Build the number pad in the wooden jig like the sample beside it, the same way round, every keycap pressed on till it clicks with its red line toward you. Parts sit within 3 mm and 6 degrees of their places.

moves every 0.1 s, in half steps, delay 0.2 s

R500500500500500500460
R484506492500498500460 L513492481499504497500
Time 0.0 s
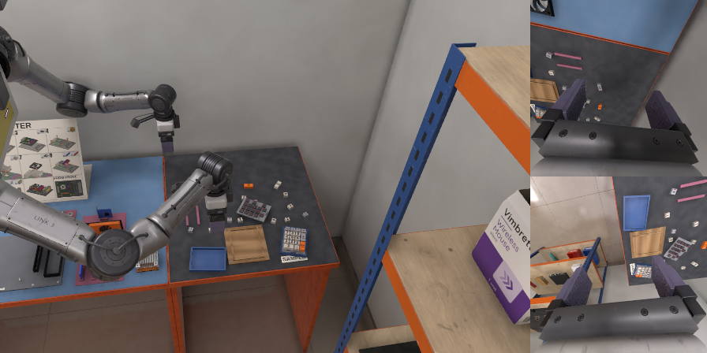C544 R480745462500600500480500598094e431705397 L429766564500600500480500598094e350736577

R460514482500496500460 L531480453497510490500
R433526469500492500460 L549462417493516483500
R410534459500490500460 L562446392490522480500
R397538454500490500460 L565434378491526478500
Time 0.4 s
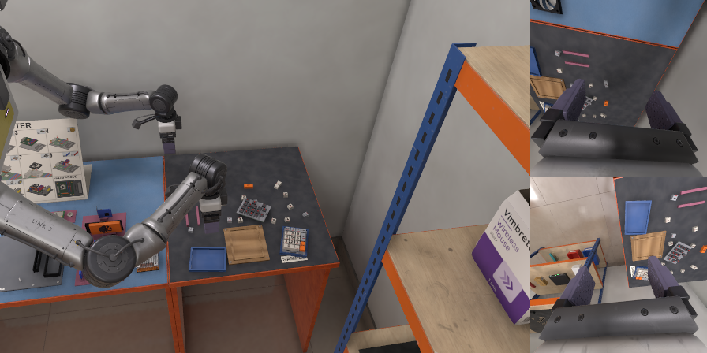C544 R475747460500600500478500598079e429706394 L433764558504600498485502599094e352736575

R395538454499488502460 L561428375491526476500
R395538454499488502463 L554424373490526473500
R395538454499488502500 L547420374492526474500
R395538454500488500500e449508432 L539414374492528474500
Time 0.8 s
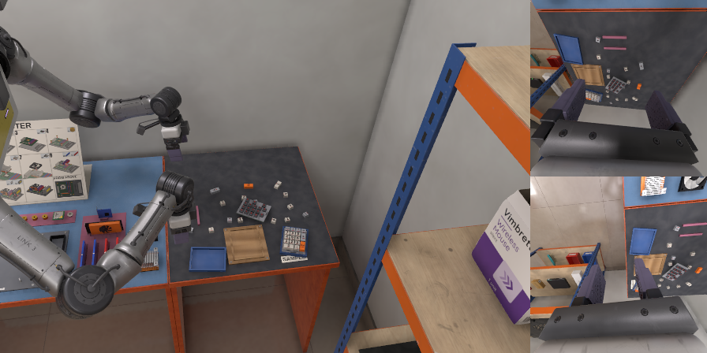C544 R454754450500600500470500595043e420713379 L446750533520598490504510599094e365737565

R397538456500488500500 L532412376492528474500
R395538456500490500500 L521408376492528474500
R393538453501490503500 L513408375494528475500
R395538454501488503500 L501406378494528473500
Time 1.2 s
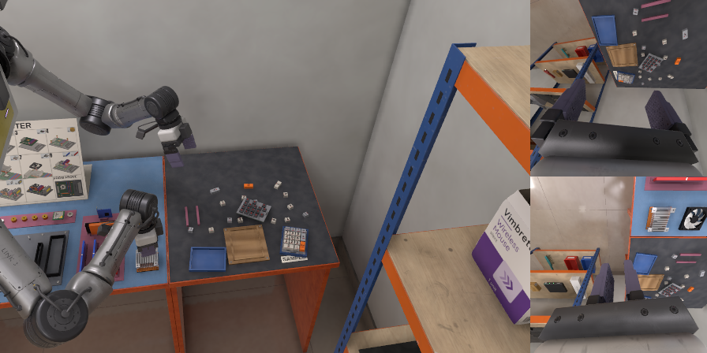C544 R429763440501600500462501592020e406716362 L454729504536591478528512595094e380733550

R397538454499488502500 L495406378494530473500
R395538456500488500500 L483406382496530473500
R395538454500488500500 L475410386496530473500
R396538452500488500500 L472420397497528478500
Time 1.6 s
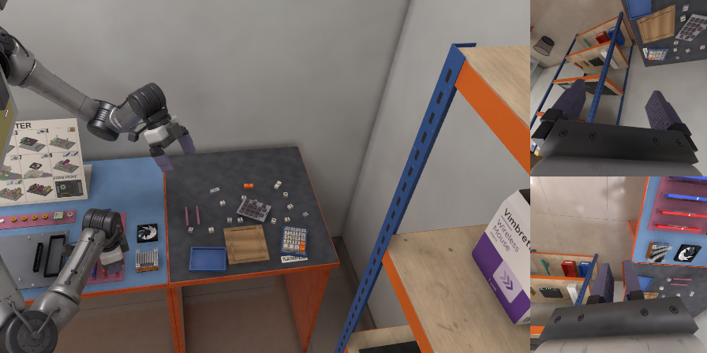C544 R410770431500600500455500589020e397716353 L454712481545583468547509588094e388729541

R397538454500490500500e448486459 L473438419498522482500
R397538456500490500500 L479458449498514487500
R395538456499488502500 L488478473498508493500
R406532460499490502500 L496490488499504497500
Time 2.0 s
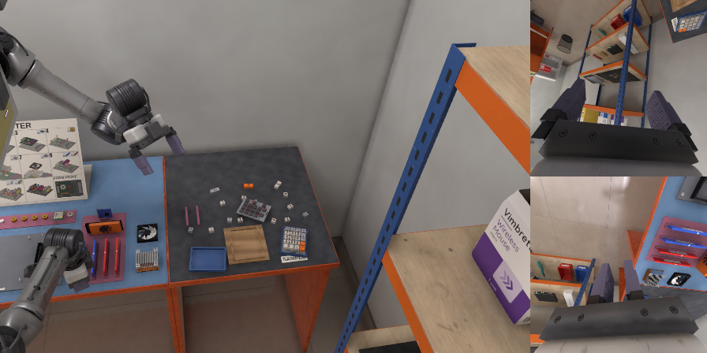C544 R389778422501600500448500585020e385714343 L448697462551575458562501578094e396723530

R427526467500492500500
R452518479500494500500 L500500500
R472510488
R489504496
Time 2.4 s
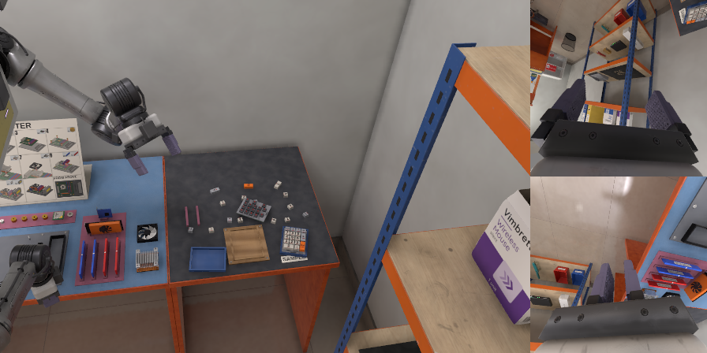C544 R371784414500600500442500582020e375711337 L447695460551574456564501577094e397722528

R497502497
hold
hold
hold
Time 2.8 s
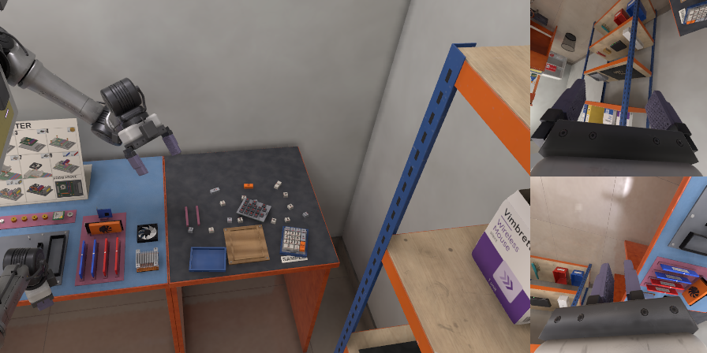C544 R369785413500600500442500581020e373711336 L447695460551574456564501577094e397722528

B501500502
B504500509
B509500518
B514500527
B519499536
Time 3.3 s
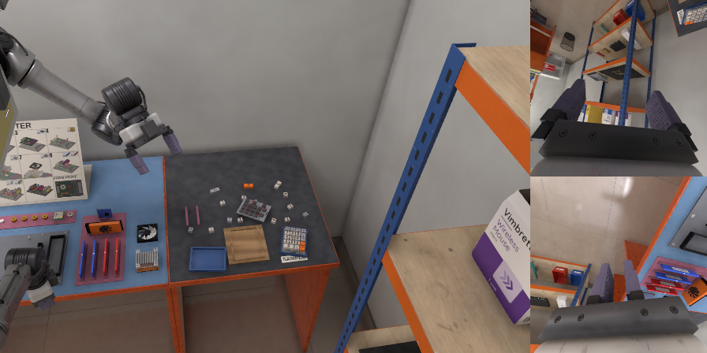C544 R370785414500600500440500580020e375711337 L448695462552574457563501578094e397722529

B524498545
B528498553
B532497559
B536494566
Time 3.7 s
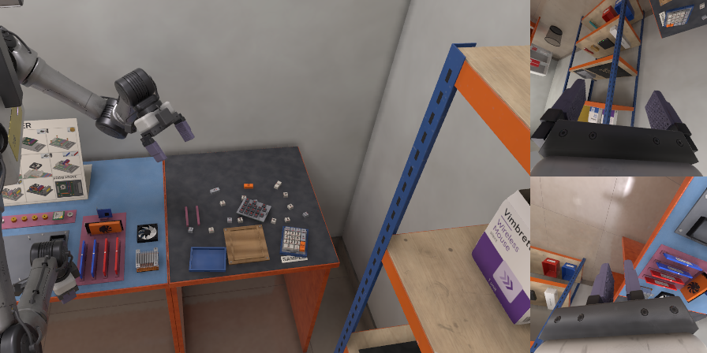C544 R384785420500600500432500573020e394711343 L456695476556574463554501584094e398722536

B540491571
B543489576
B545486580
B546483584
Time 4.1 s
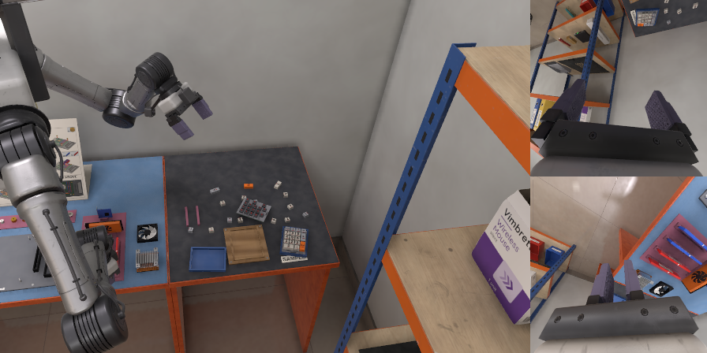C544 R408785433500600500419500559020e431711359 L468695502563574474537501593094e399722550

B546480585
B545476586
B543473586
B541472585
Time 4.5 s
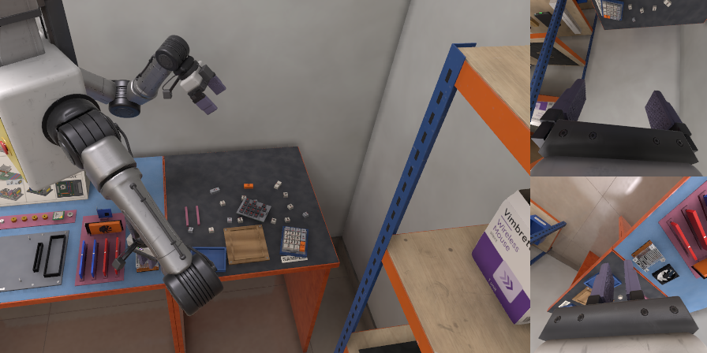C544 R436785452500600500407500537020e475711385 L477695533567574490514501599094e399722563

B538470582
B534469579
B531470575
B527471571
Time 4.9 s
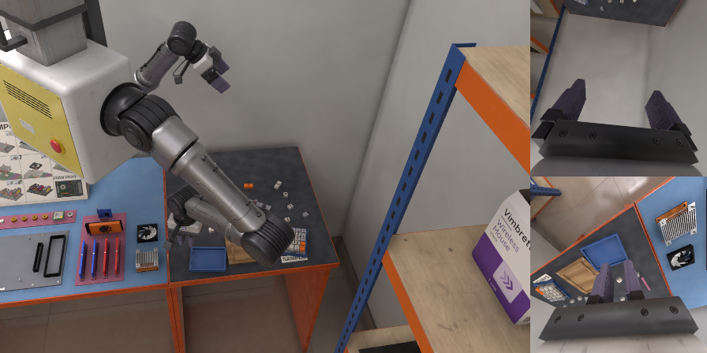C544 R463785474500600500401500511020e522711425 L481695563567574509487501599094e397722572

R497500503 B522472565
B518474558
B515477551
B511480543
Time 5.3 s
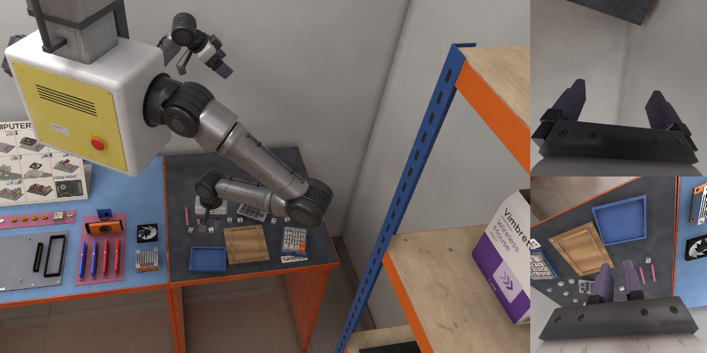C544 R476785488500600500400500494020e541711448 L479695579565574520470501595094e395722574

B508484534
B506489525
B504493516
B501497508
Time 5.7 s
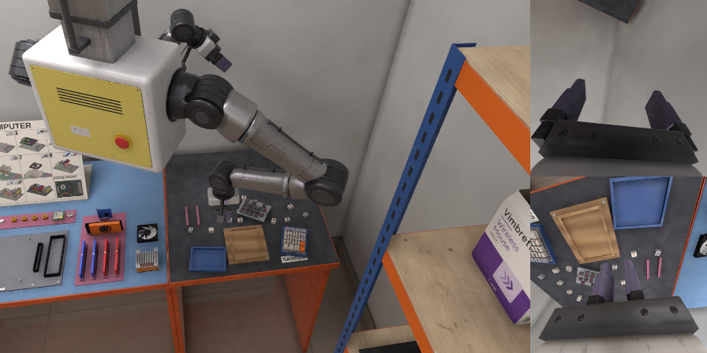C544 R485785498500600500402500482020e556711469 L476695589562574528458501591094e393722573

hold
hold
hold
hold
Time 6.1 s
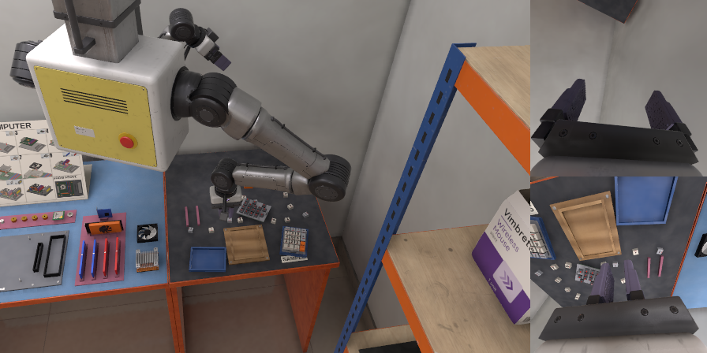C544 R485785499500600500402500480020e557711471 L475695590561574529457501590094e392722572

hold
hold
R493516496500478500500
R485534489500454500500
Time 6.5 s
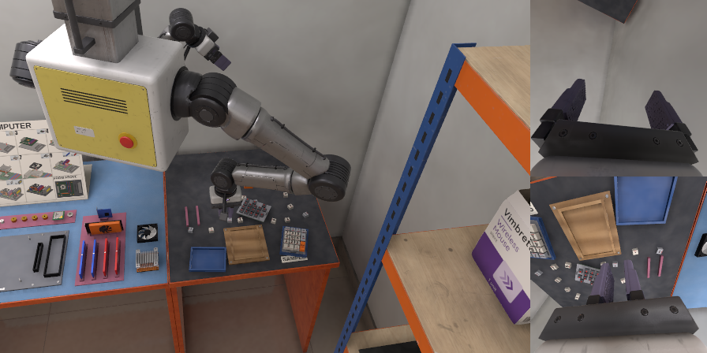C544 R485785499500600500402500480020e556711471 L475695590561574529457501590094e392722572

R476550483500430500500
R472560482500416500500
R469566479500408500500
R469566479500408500500e472538539
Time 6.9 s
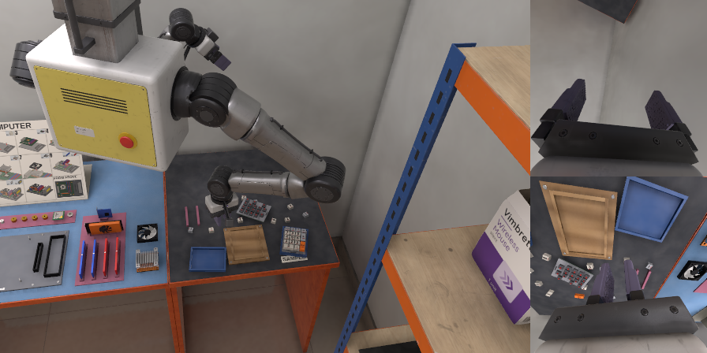C544 R482793497500600500416500446020e554715473 L475695590561574529457501590094e392722572

R469564479500408500500
R472562482500410500500
R475554481499424502500
R482542485499442502500
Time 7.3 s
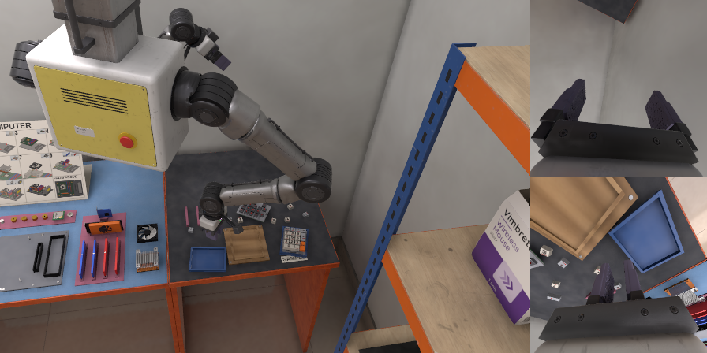C544 R475807492500600500467500406020e548723480 L475695590561574529457501590094e392722572

R488524492500464500500
R493512496500480500500
R498504499
hold
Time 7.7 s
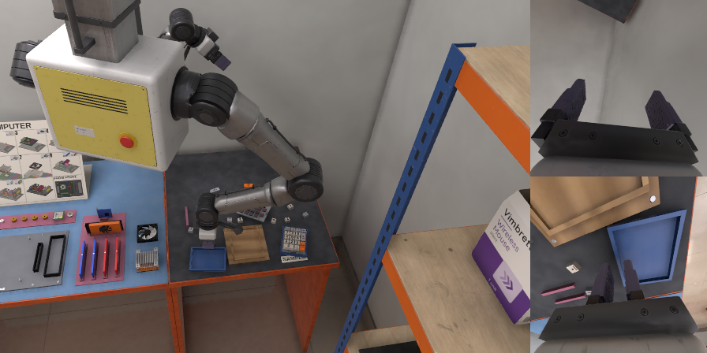C544 R472814490500600500503500400020e543728486 L475695590561574529457501590094e392722572

hold
hold
R500518500
R500534500
R498530499
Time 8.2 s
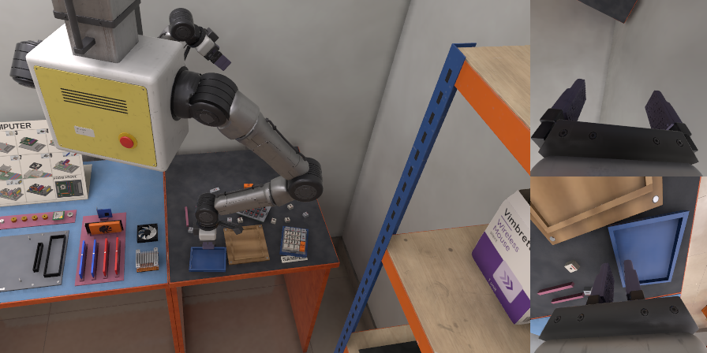C544 R472815490500600500505500400020e543728486 L475695590561574529457501590094e392722572

R497516501500500500480
hold
hold
hold
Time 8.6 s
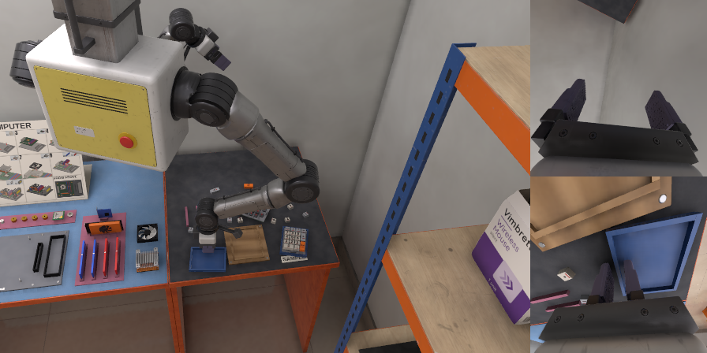C544 R471820490500600500505500400020e541730486 L475695590561574529457501590094e392722572

hold
hold
hold
hold
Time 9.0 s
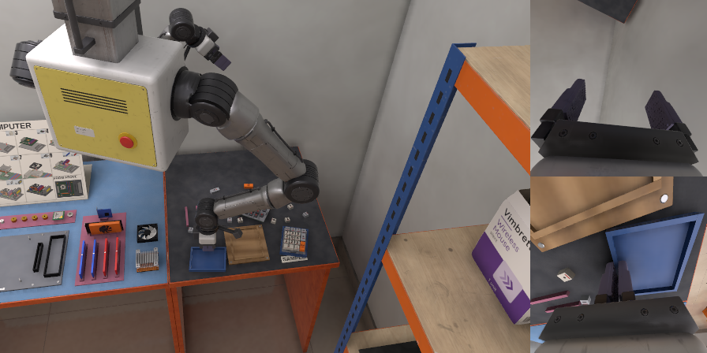C544 R471820490500600500505500400005e540730486 L475695590561574529457501590094e392722572

hold
R500494500e502498507
R500488500
R502478501
R504472499500504500500
R524474504500522500500
